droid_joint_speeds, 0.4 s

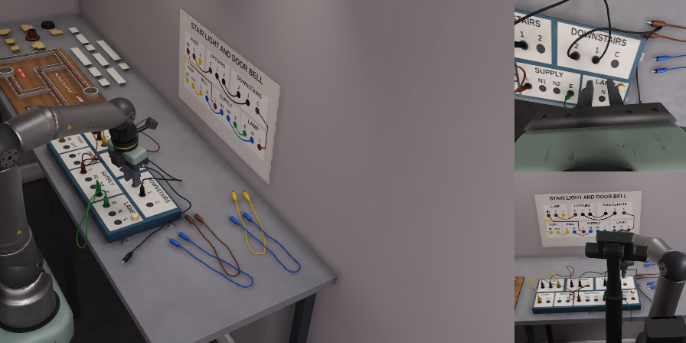R joints -56 -12 -35 119 -9 64 8, 385 92 119, 13 3 -99, 28 -96 0, 25. Torso joints 342. Base. Camera -151 -1177 1168, 49 64 -59, 83 -55 9

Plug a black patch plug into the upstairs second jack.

[0.32, 0.67, -0.45, -0.43, 0.24, 1.12, -0.89, 0.77, 0.000, 0.000, 0.000, 0.000]
